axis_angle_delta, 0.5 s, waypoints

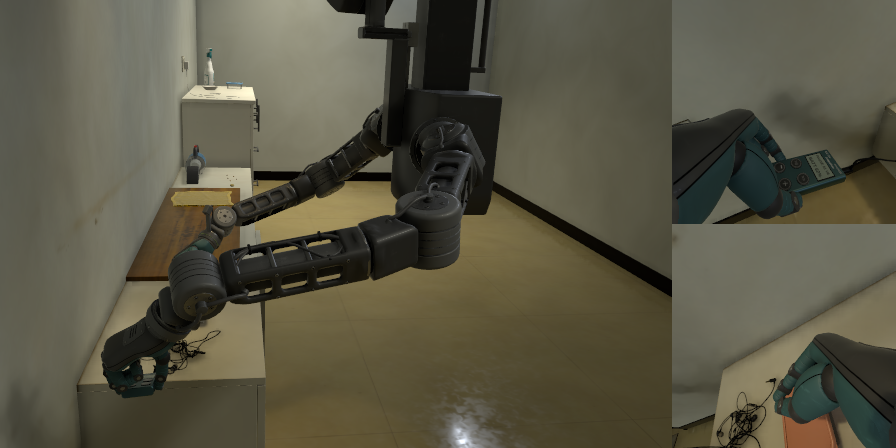R 598 -143 112, -4 93 -36, 89 -14 -44, 0, tips 13 42 124, 19 52 126, 6 44 68, -10 42 61. L 606 547 209, -5 -30 -95, -100 -1 6, 25, tips 15 -20 124, 14 -75 125, 6 -45 63, -10 -43 55. Base. Camera 452 1412 715, -15 -95 -28, -99 15 4

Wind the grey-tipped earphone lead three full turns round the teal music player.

right position: 0.0 0.0 0.0; rotation: 0.83 -0.55 -0.02 0.1; gripper: 0.1; thumb: 0.2 0.3 -0.1; index: 0.0 -0.3 -0.1; middle: 0.0 0.0 0.0; ring: 0.0 0.0 0.0
left position: 0.0 0.5 0.0; gripper: 1.0; thumb: 0.2 -2.6 -0.7; index: 0.4 2.7 -0.7; middle: 0.0 0.0 0.0; ring: 0.0 0.1 0.1
base: 0.0 0.0 0.0
